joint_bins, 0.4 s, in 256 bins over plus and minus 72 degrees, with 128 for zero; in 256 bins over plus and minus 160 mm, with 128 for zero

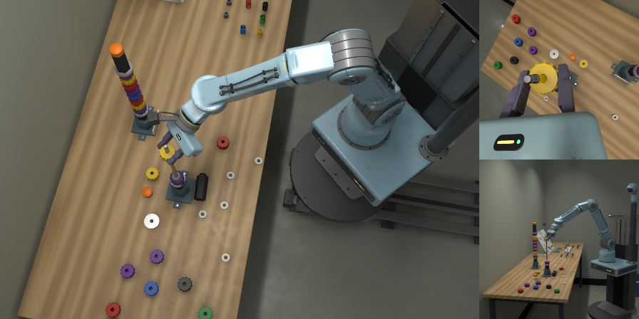R joints 5 23 -26 104 -98 -30 -74, 628 -209 1039, 74 -6 -67, -9 -100 -1, 39. Torso joints 444. Base. Camera 760 268 2211, -21 -27 -94, -80 60 1

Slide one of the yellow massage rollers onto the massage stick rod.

133 142 134 139 184 127 71 108 128 128 128 128
